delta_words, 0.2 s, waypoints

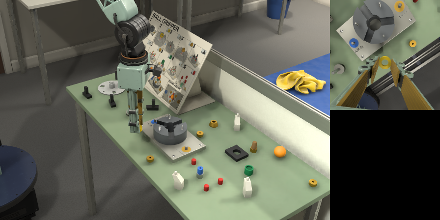R -90 846 1208, 1 100 0, -19 0 -98, 37. Base. Camera 1693, 1 55 84, 100 -1 0

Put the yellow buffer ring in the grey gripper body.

R right 52 up 31 away 11 tipaway 0 close 9 B500500500
